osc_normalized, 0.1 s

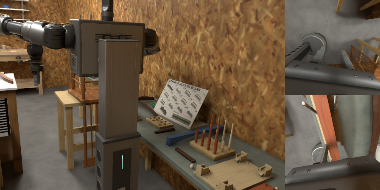R 511 -315 136, 8 0 -100, 0 -100 0, 31. L 452 311 289, 0 0 -100, 95 -32 0, 48. Base. Camera -1185 491 667, 83 -49 -27, -49 -87 5

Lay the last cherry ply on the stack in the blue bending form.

[-0.014, -0.001, -0.016, 0.000, 0.000, 0.000, 1.00, 0.000, 0.000, 0.000, 0.000, 0.000, 0.000, 0.13, 0.000, 0.000, 0.000]
